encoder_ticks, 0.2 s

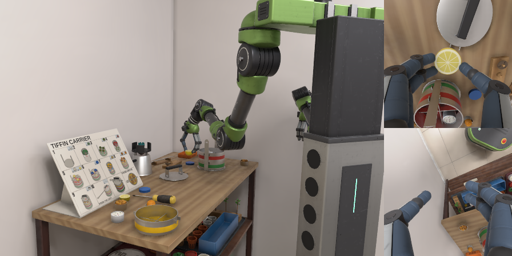R joints 6 8 127 -36 -109 -141, 468 -323 1032, 0 0 -100, -43 90 0, 56, tips 0 -37 145, 12 36 146, -12 36 147. L joints -3 27 86 -26 -82 -150, 664 251 959, -6 7 -100, 84 54 -1, 36, tips 0 27 145, 12 -28 147, -12 -24 146. Torso joints 660. Base. Camera -950 861 1342, 92 -35 -15, -36 -93 2
2117,2144,3498,1644,813,441,56,0,-37,145,12,36,146,-12,36,147,2018,2357,3021,1756,1118,344,36,0,27,145,12,-28,147,-12,-24,146,660,0,0,2048

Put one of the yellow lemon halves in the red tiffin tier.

2117,2143,3499,1644,813,441,56,0,-37,145,12,36,147,-12,36,147,2000,2453,2930,1795,1141,280,21,0,21,144,12,-21,145,-12,-22,145,660,0,0,2048
